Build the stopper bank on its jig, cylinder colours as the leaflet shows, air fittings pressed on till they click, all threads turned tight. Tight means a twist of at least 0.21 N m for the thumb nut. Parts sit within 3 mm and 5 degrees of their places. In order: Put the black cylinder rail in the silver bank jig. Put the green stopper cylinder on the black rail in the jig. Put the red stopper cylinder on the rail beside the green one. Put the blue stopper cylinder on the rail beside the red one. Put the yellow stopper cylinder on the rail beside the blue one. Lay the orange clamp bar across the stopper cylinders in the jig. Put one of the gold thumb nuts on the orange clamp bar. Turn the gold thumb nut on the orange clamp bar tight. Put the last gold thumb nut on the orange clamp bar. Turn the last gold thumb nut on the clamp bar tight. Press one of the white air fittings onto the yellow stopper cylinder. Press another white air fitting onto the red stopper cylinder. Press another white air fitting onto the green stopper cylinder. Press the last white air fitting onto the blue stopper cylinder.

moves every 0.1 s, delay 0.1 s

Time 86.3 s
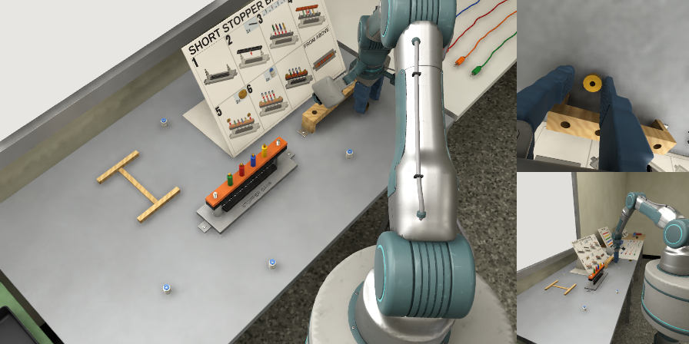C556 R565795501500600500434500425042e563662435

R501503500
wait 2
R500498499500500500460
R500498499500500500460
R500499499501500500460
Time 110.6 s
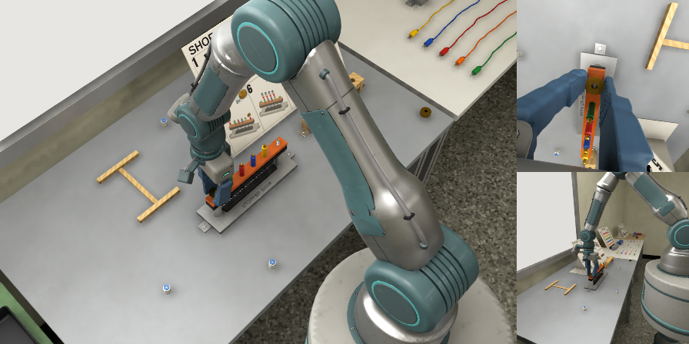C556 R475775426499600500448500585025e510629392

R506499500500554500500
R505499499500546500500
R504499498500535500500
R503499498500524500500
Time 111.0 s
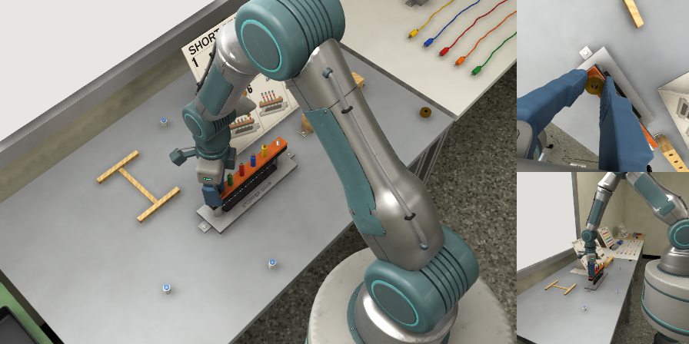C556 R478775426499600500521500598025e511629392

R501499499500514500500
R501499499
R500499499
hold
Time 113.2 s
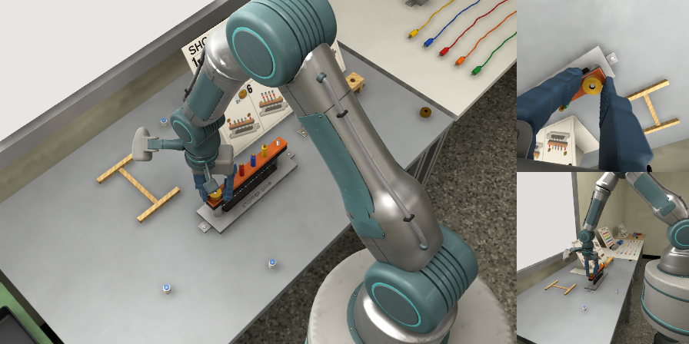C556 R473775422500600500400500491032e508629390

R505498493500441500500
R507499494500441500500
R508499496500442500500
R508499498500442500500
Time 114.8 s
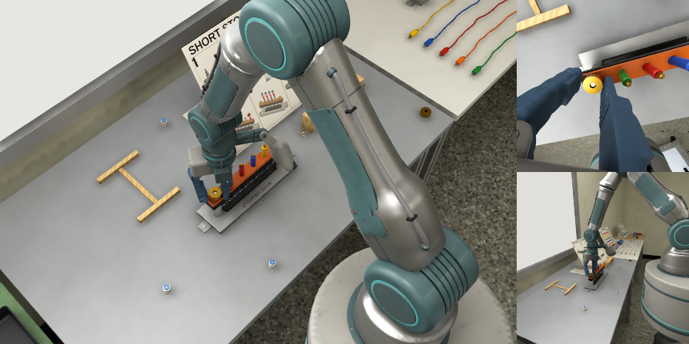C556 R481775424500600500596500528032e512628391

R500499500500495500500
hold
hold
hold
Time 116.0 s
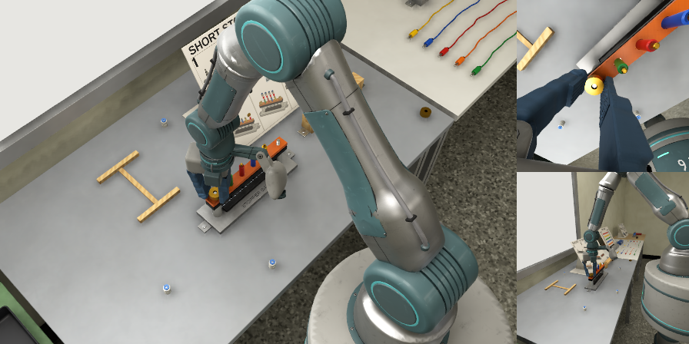C556 R480776422500600501595500468025e511627390

R496498494499559502500
R496498495500559502500
R495498496500559501500
R495498498500559501500
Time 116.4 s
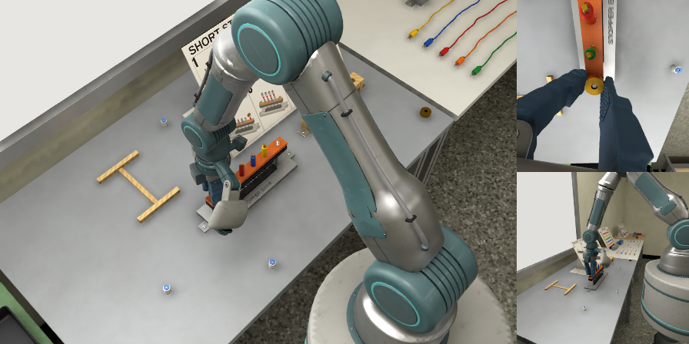C556 R478776420500600501536500407025e510628389

R495498499500559501500
R495498500500559501500
R495498501500559501500
R496498503501559501500
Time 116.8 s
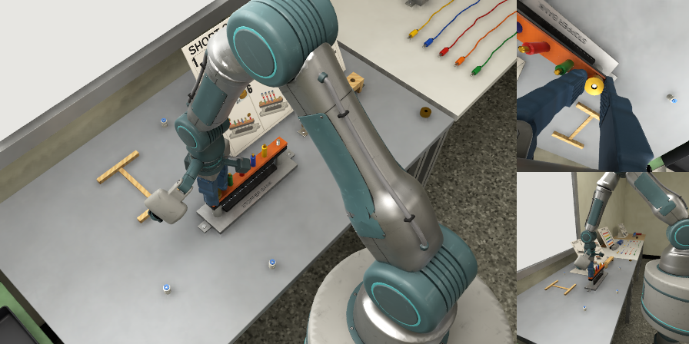C556 R475776420501600500451500413025e509628389

R497498504501559501500
R498498504501559501500
R500498505501559501500
R501498505501560501500
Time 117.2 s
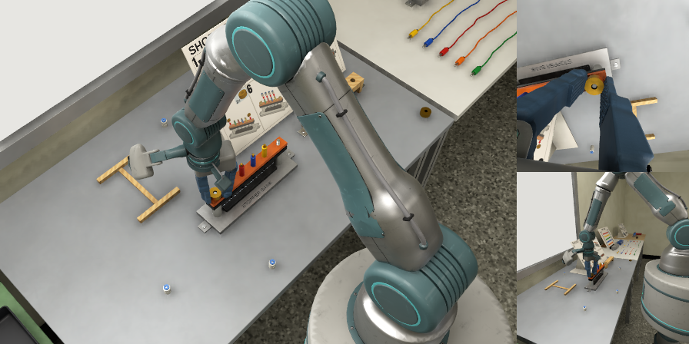C556 R474776422500600500402500481025e508629390

R502498505500560500500
R504498504500559500500
R505499503500559500500
R506499502500559500500
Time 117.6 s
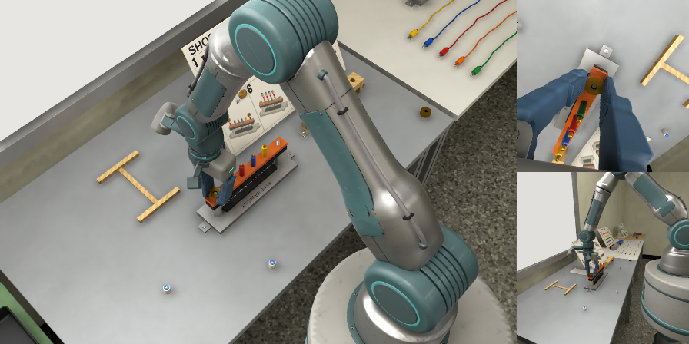C556 R475776425499600499423500564025e509630391

R507499501500559500500
R506499500500555500500
R506499499500547499500
R505499498500535499500
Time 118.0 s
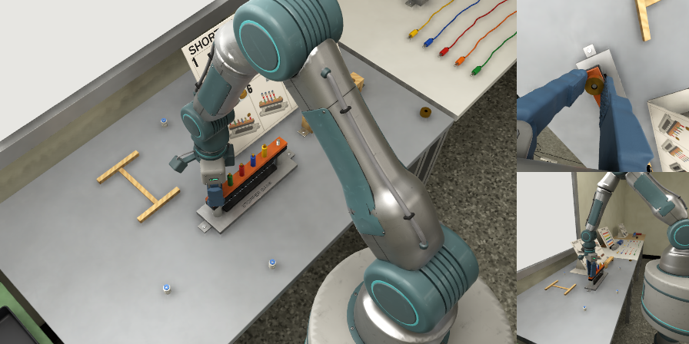C556 R477776426499600500498500600025e511629392

R503498498500524500500
R502498498499514500500
hold
hold
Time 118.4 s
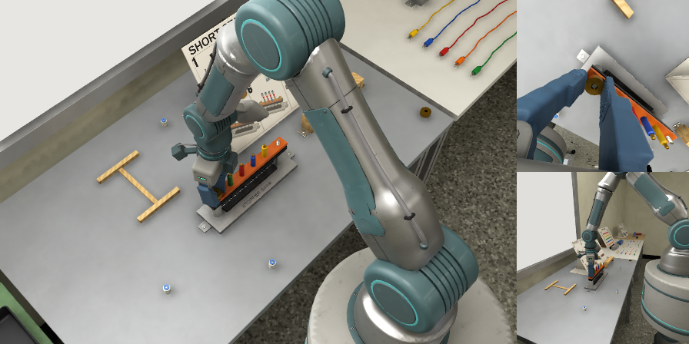C556 R478776426499600500537500593025e511629392

R501498499500500500510
R501498499500500500507
hold
hold
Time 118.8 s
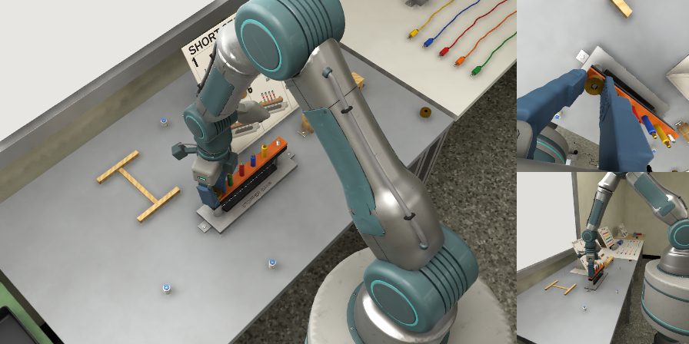C556 R478776426499600501538500593031e511629392

R500499499499497500500
R499498501500485500500
R497497502500471500500
R495498501500456500500
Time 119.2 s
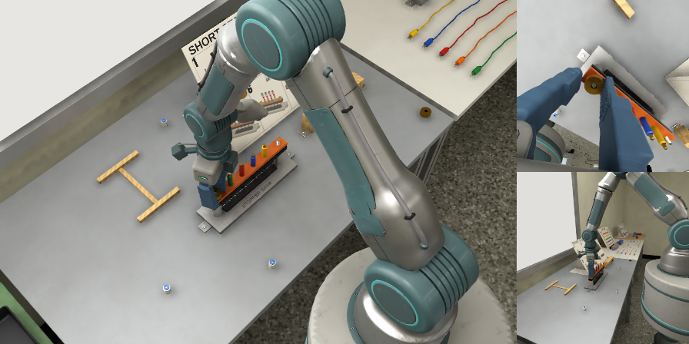C556 R478776426499600500529500596032e511629392

R493499499500446500500
R493499497501441500500
R494499496501441500500
R495499494500441500500
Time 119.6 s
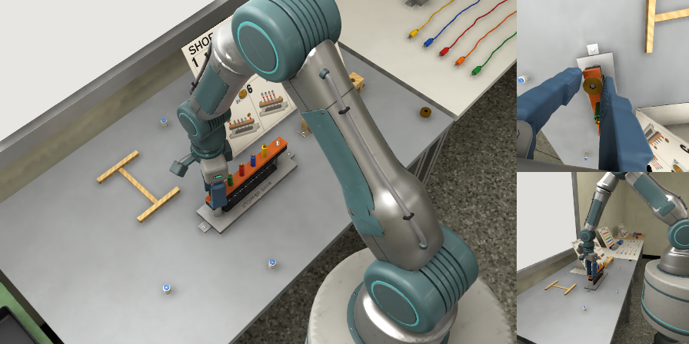C556 R475775426500600500456500590032e510630392

R496499493500441500500
R497498492500441500500
R499498492500441500500
R501499492500441500500
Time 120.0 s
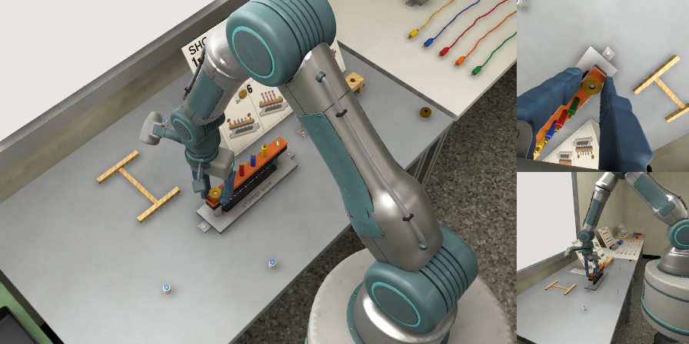C556 R473775424500600500403500524032e508629390

R503499492499441500500
R505499492499441500500
R506499493500441500500
R508499495500441500500
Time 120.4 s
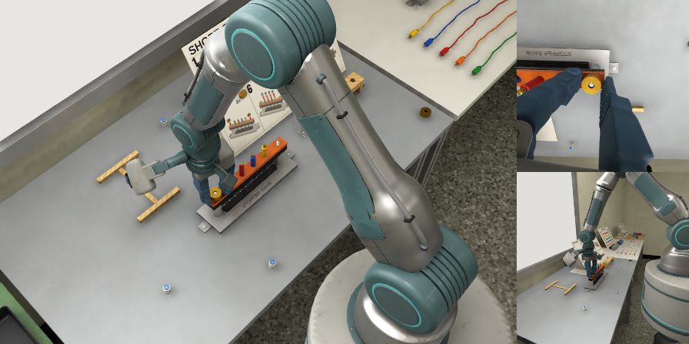C556 R474775420500600500420500440032e508629389

R508498496500442500500
R509498498499442500500
R509499499500441499500
R509499502500441499500
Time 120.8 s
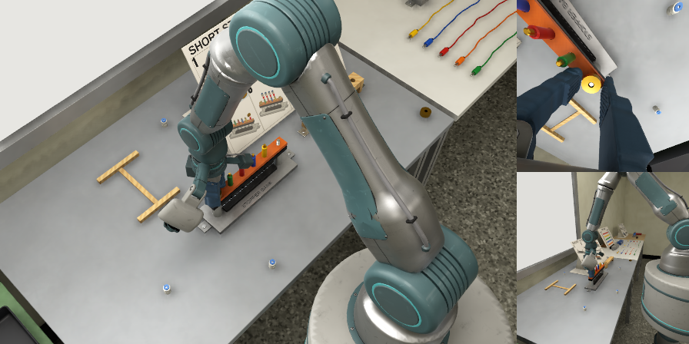C556 R477775419499600500495500400032e510627388

R508499503500441499500
R507499505500441500500
R506499506500441500500
R505499506501441500500
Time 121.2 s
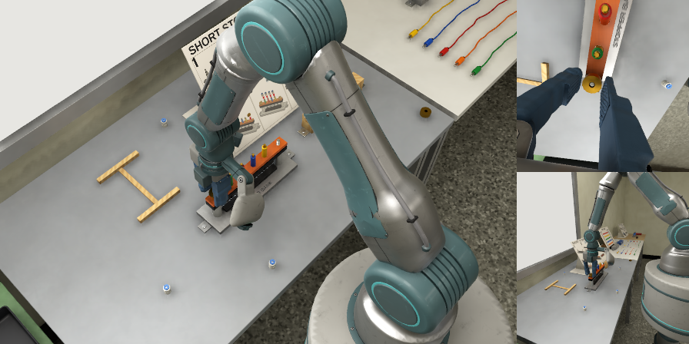C556 R480775420499600500574501432032e511627390

R503499507501442499500
R501499506501449499500
R499500505500459500500
R499500503500471500500
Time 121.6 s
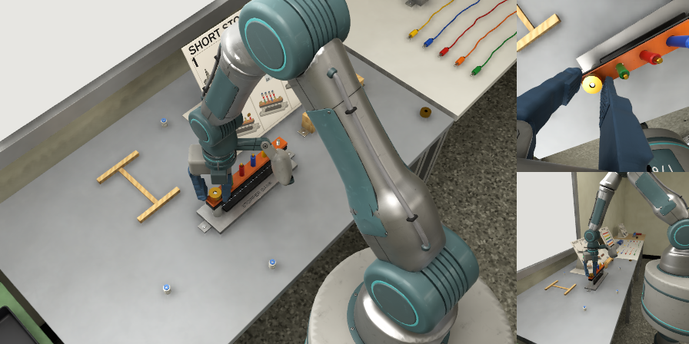C556 R481775423499600500600501509032e512627391

R499500501501482500483
R500499500501491500500
hold
hold
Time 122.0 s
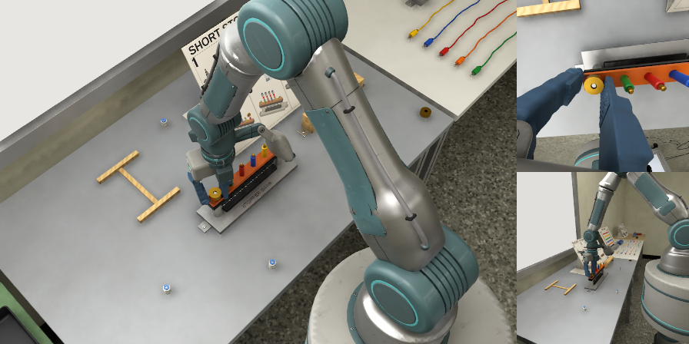C556 R480776424499600500592501539026e512628392

R501499499500503500500
R501499498500515501500
R501499496500530501500
R501499495500544501500
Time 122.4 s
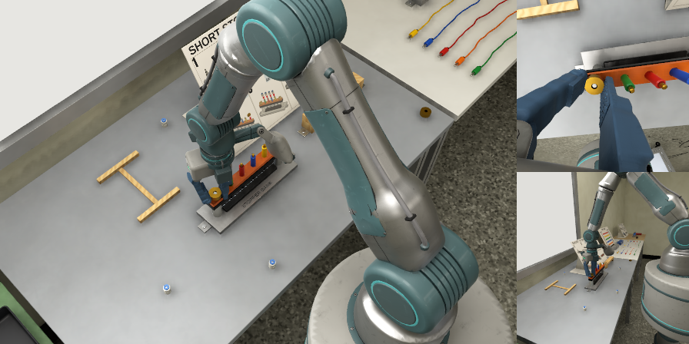C556 R480776424500600500595500531025e512628391

R500499493500553501500
R499499493499557501500
R498499493499558501500
R497499494499559502500
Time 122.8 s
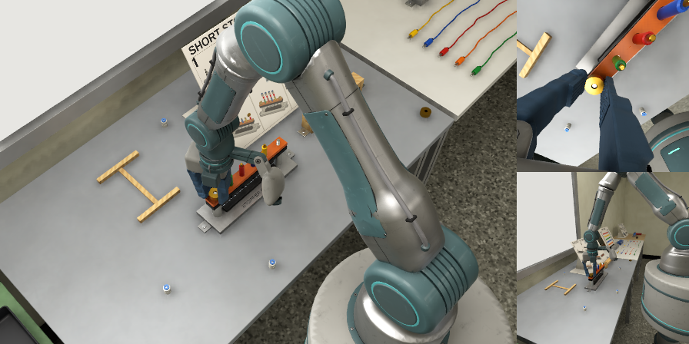C556 R480776421500600501591500459025e511628390

R496499495500559502500
R496499496500559501500
R495499497500558501500
R495499498500558502500
